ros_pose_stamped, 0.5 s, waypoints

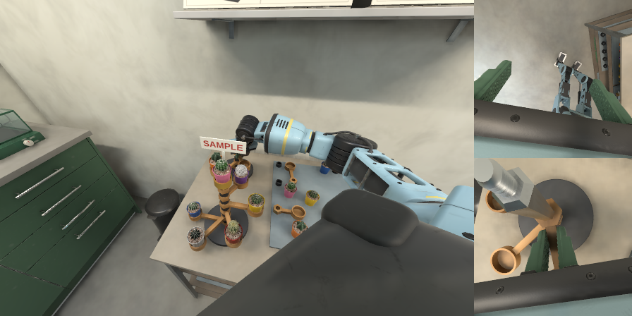R 631 -360 124, 41 -10 -91, -25 -97 0, 13. L 334 396 420, 0 0 -100, 26 -97 0, 110. Base. Head -32 40. Camera 150 -45 590, 65 -41 -64, -53 -85 0
right_pose: {position: {x: 0.6313, y: -0.3604, z: 0.1238}, orientation: {x: 0.969, y: -0.124, z: 0.214, w: 0.026}}
right_gripper: {position: 0.0129}
left_pose: {position: {x: 0.3342, y: 0.3961, z: 0.4198}, orientation: {x: 0.991, y: 0.131, z: 0.001, w: 0.001}}
left_gripper: {position: 0.1100}
base: {forward: 0.0000, left: 0.0000, turn_left: 0.000}
head: {pan: -0.559, tilt: 0.697}

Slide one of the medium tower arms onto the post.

right_pose: {position: {x: 0.6313, y: -0.3604, z: 0.1059}, orientation: {x: 0.968, y: -0.124, z: 0.215, w: 0.026}}
right_gripper: {position: 0.0010}
left_pose: {position: {x: 0.3342, y: 0.3960, z: 0.4203}, orientation: {x: 0.991, y: 0.131, z: 0.001, w: 0.001}}
